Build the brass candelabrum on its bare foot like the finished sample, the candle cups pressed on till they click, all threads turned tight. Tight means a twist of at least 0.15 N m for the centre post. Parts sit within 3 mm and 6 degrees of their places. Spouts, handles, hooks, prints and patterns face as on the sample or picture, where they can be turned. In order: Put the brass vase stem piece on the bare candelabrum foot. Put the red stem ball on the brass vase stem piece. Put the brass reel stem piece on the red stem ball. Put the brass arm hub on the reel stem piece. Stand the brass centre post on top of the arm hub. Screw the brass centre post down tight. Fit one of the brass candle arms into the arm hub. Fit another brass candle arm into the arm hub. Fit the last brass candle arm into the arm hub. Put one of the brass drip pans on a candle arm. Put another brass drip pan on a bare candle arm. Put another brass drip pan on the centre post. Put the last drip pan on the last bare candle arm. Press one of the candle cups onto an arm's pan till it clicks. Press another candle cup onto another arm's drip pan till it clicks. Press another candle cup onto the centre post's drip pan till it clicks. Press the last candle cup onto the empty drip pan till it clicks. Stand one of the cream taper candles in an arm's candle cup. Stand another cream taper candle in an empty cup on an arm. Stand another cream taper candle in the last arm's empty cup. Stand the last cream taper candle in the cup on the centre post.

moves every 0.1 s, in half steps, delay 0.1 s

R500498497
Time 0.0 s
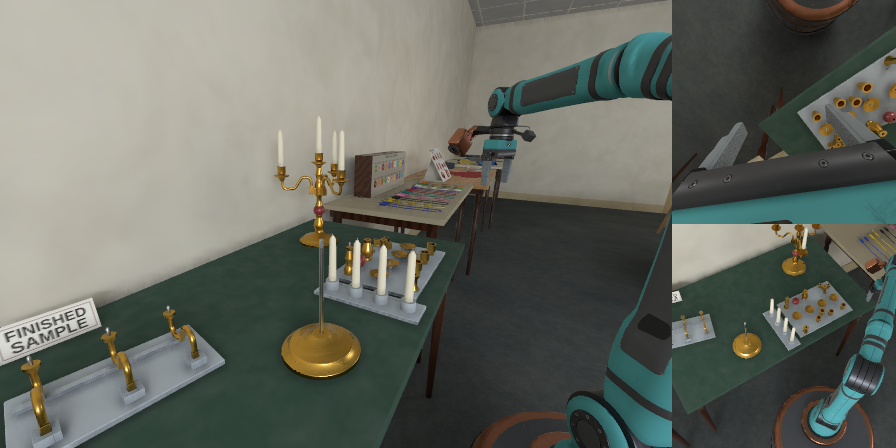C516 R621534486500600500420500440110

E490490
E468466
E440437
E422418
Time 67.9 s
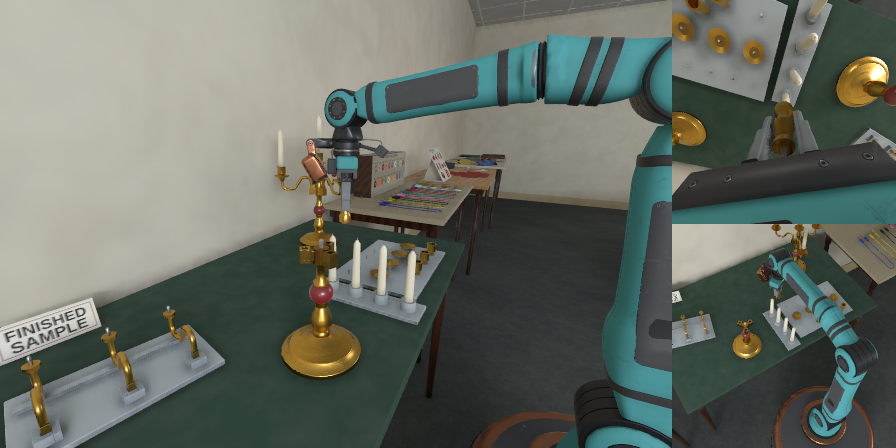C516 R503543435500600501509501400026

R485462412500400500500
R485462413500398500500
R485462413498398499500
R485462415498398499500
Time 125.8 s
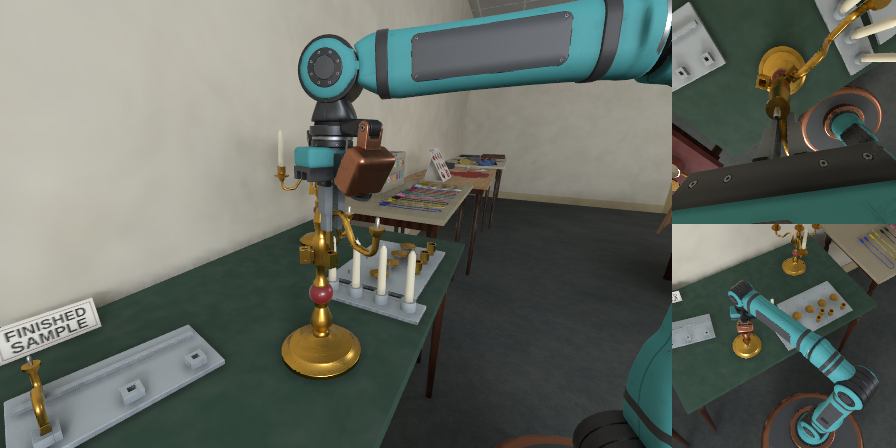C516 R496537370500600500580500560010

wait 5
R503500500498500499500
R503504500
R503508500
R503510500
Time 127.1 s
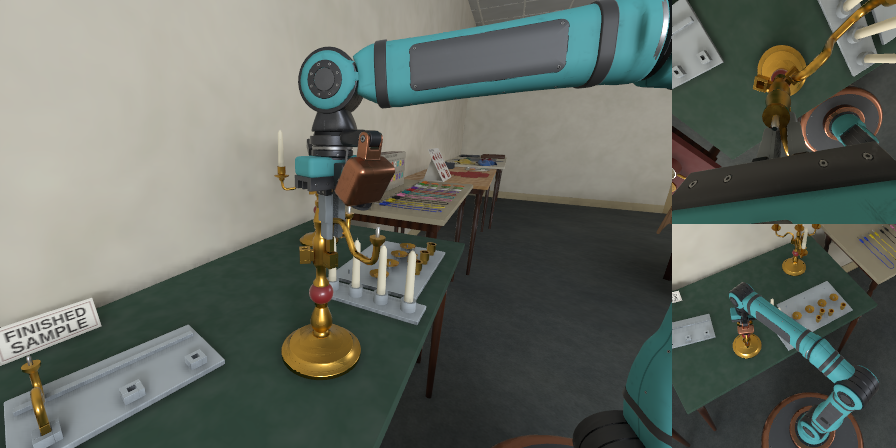C516 R496540370500600500580500560010

R503512500
R503512500
R503514500
R503516500
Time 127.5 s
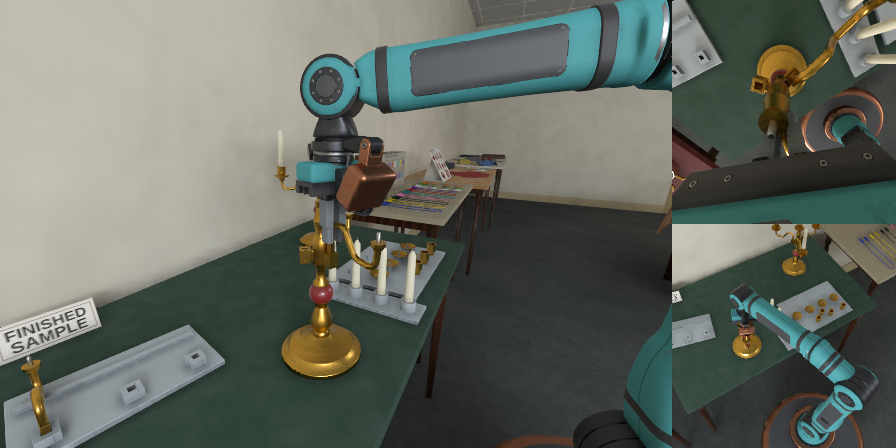C516 R497542370499600499580501561010

R503518500
R503518500
R503518500
R503518500
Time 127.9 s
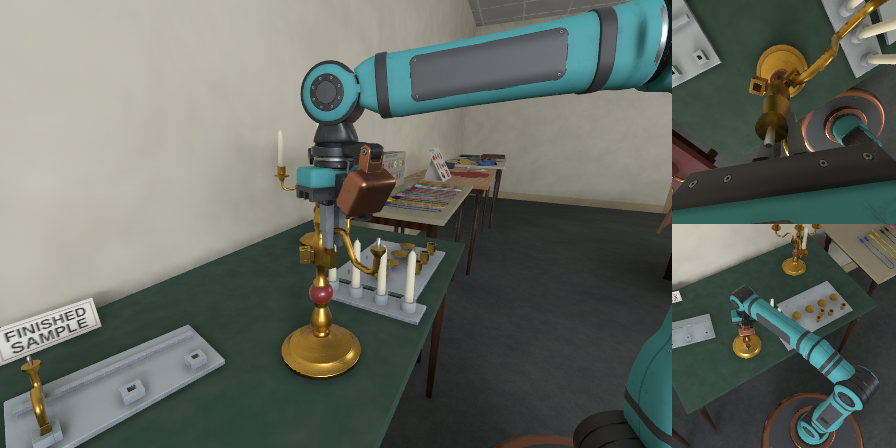C516 R497544371499600499579501561010

R503516500
hold
hold
R503504500
R503500500500500500526
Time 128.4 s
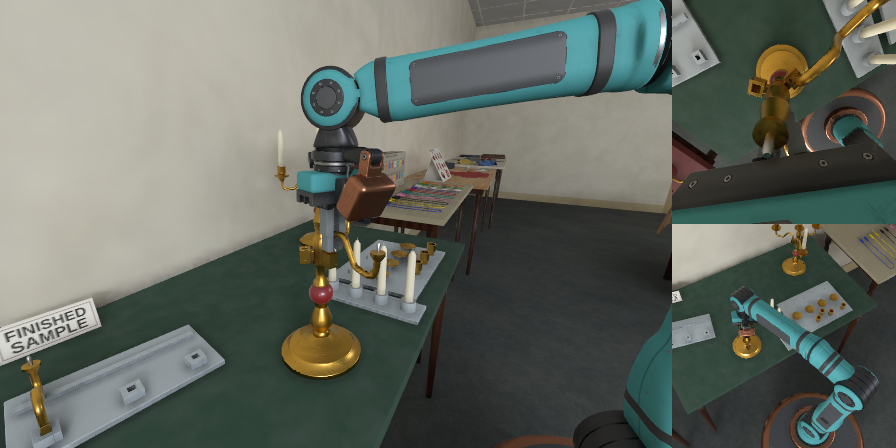C516 R497546371499600499579501561010

hold
hold
hold
hold
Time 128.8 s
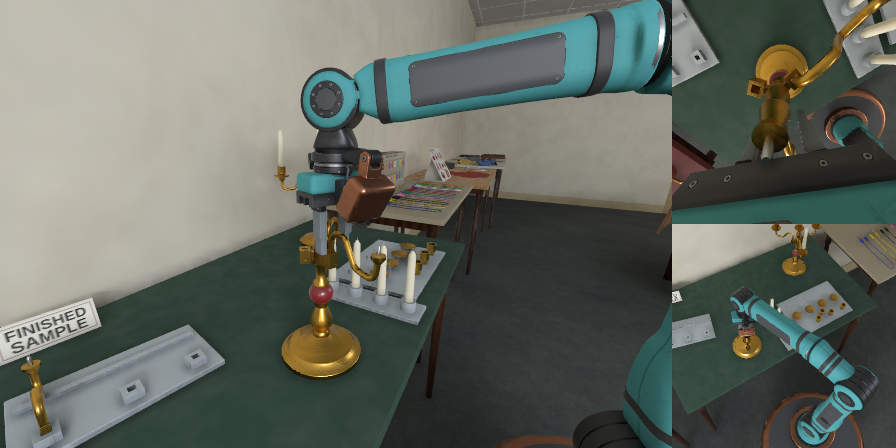C516 R497546371499600499579501561036

hold
R503466500
R498436499500506500500
R488418493500532500500
R475422486500560500500
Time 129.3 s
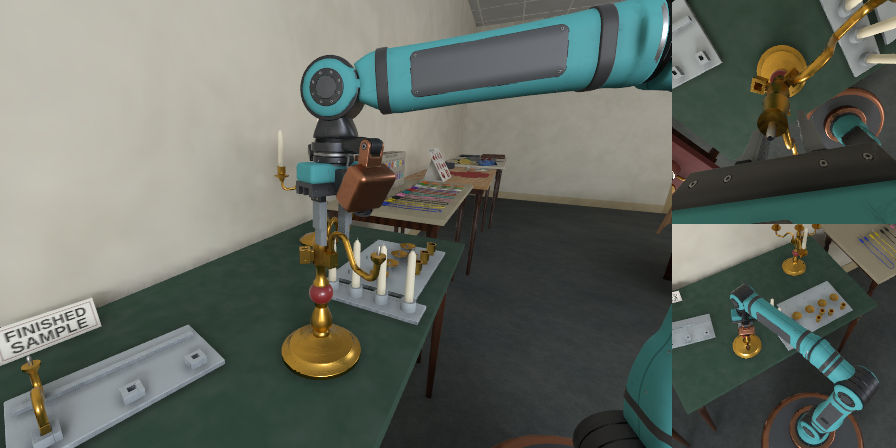C516 R497540371499600499580501559036

R459442479500584500500
R445460471500594500500
R429486462500598500500
R413508454500598500500
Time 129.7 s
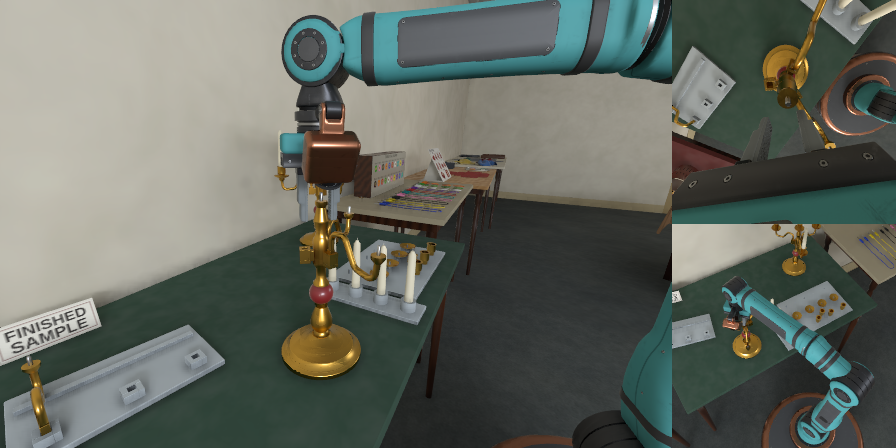C516 R490531367499600500598501519036

R399532448500596500500
R391546445500594500500
R387554441500590500500
R386558440498590501500
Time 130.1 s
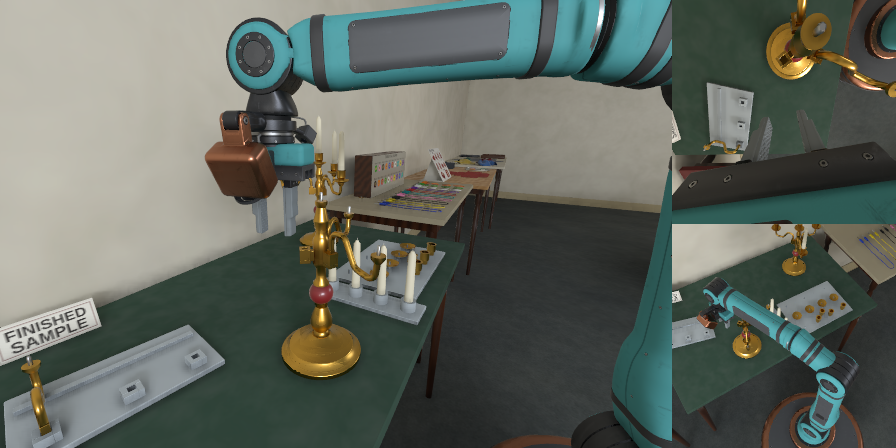C516 R473536359500600500594500465036

R386558441499588503500
R387558440499588503500
R387556442500588503500
R385556440499588501500
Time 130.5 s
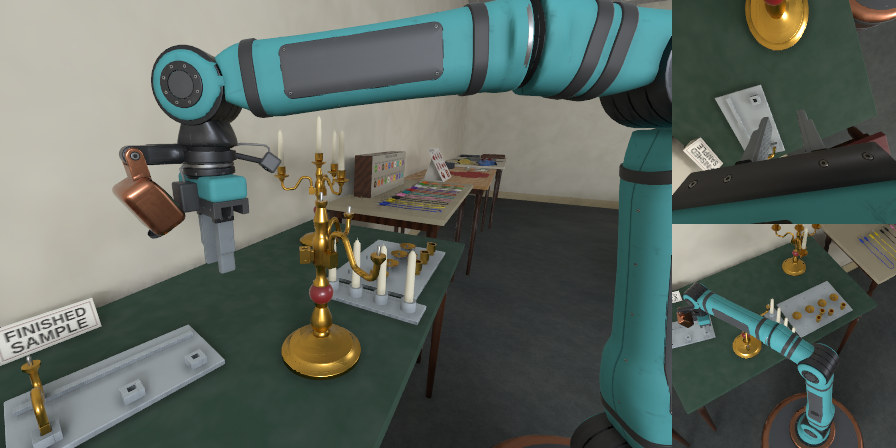C516 R454546349500600500565500424036

R386558441500590500500
R385558440500588500500
R386558441500588500500
R386556441499588502500
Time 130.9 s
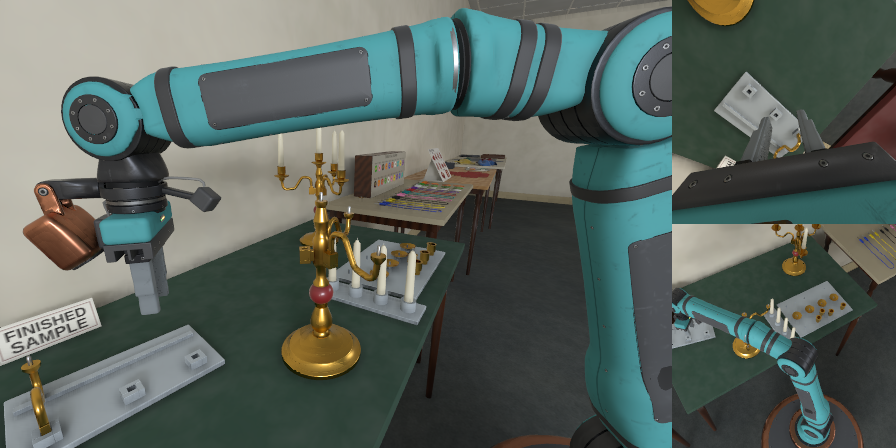C516 R435556340501600500521500402036

R385556442500590502500
R385556441500590502500
R385556439500588502500
R390556442500586502500
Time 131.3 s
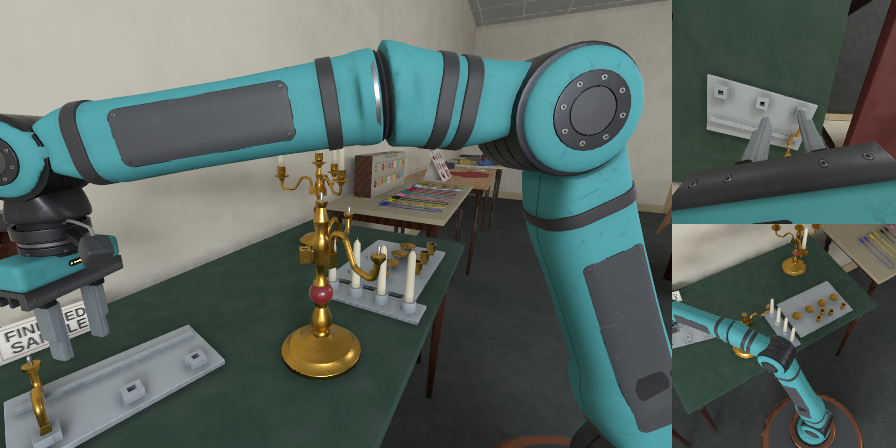C516 R416566330501600500471500404036

R405548450501574502500
R426538462500560500500
R456520477500536500500
hold
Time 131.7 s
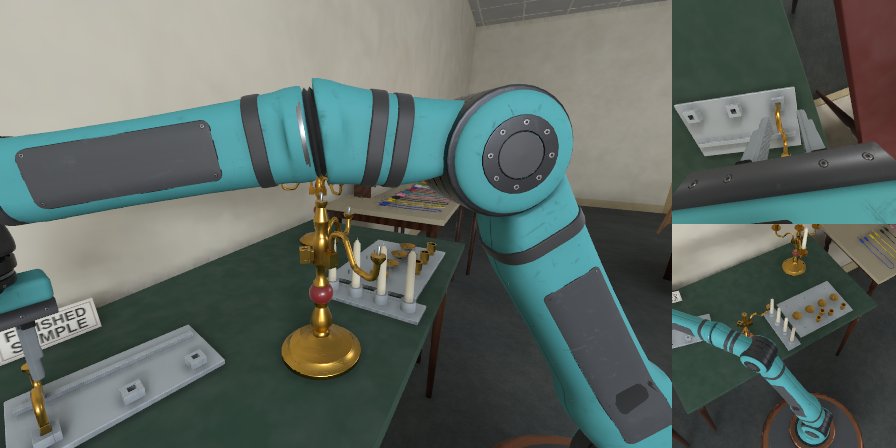C516 R400574323501600500435500424036

hold
hold
R501498499
hold
hold
